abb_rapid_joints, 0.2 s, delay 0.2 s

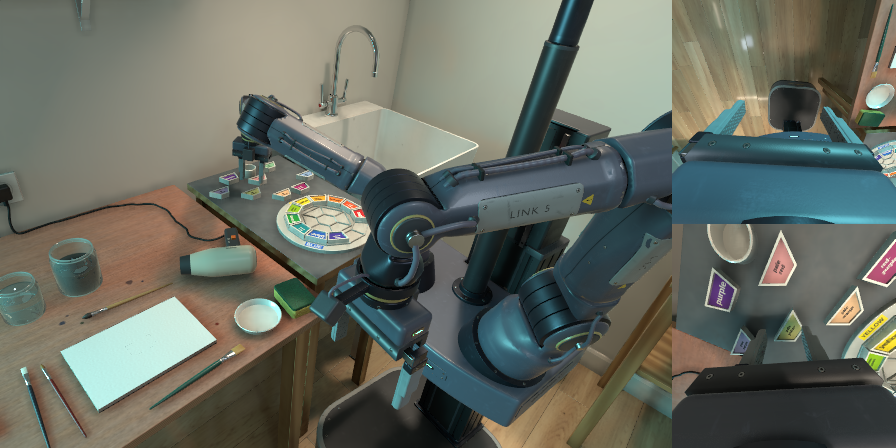R joints 45 55 -80 70 64 75 22, 137 -732 62, 2 -2 -100, -69 72 -3, 50. L joints -26 18 -3 92 -18 78 27, 427 126 278, 0 0 -100, 0 -100 0, 110. Torso joints 456. Base. Camera 715 363 720, -55 -63 -55, -79 60 10
T_ROB_R: MoveAbsJ [45.1,54.6,-80.3,70.3,63.5,75.1,21.6], vmax, fine, tool0;
T_ROB_R: g_MoveTo 49.6;
T_ROB_L: MoveAbsJ [-25.8,18.1,-3.4,92.0,-17.7,78.4,27.4], vmax, fine, tool0;
T_ROB_L: g_MoveTo 110.0;
Set_torso [456.3];
Set_base [0.0,0.0,0.0];

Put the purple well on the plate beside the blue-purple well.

T_ROB_R: MoveAbsJ [62.3,62.8,-78.5,36.2,69.2,82.9,67.1], vmax, fine, tool0;
T_ROB_L: MoveAbsJ [-25.8,18.1,-3.4,92.1,-17.7,78.3,27.4], vmax, fine, tool0;
